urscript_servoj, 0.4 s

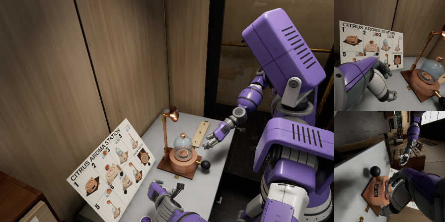R joints 86 78 -127 138 141 21 -136, 320 -148 980, 72 8 -69, 2 99 14, 70, tips 15 4 124, 24 89 126, 6 89 125, -10 40 66. L joints 16 74 -27 112 102 -29 16, 396 217 1013, -7 -71 -70, -100 9 0, 44, tips 15 -17 124, 24 -76 125, 6 -76 125, -10 -40 66. Torso joints 531. Base. Camera 139 681 1749, 37 -74 -55, -91 -41 -5
servoj([1.5041, 1.3615, -2.2199, 2.4022, 2.4536, 0.3693, -2.3698]) # right
rq_move(69) # right
set_thumb([0.015, 0.004, 0.124]) # right
set_index([0.024, 0.089, 0.126]) # right
set_middle([0.006, 0.089, 0.125]) # right
set_ring([-0.010, 0.040, 0.066]) # right
servoj([0.2764, 1.2883, -0.4658, 1.9569, 1.7876, -0.5024, 0.2824]) # left
rq_move(137) # left
set_thumb([0.015, -0.017, 0.124]) # left
set_index([0.024, -0.076, 0.125]) # left
set_middle([0.006, -0.076, 0.125]) # left
set_ring([-0.010, -0.040, 0.066]) # left
set_torso([0.531])
set_base([0.000, 0.000, 0.0000])

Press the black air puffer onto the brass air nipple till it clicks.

servoj([1.5451, 1.4938, -2.1714, 2.3550, 2.4127, 0.1768, -2.3124]) # right
rq_move(70) # right
servoj([0.2776, 1.2888, -0.4663, 1.9570, 1.7859, -0.5031, 0.2841]) # left
set_ring([-0.010, -0.041, 0.065]) # left
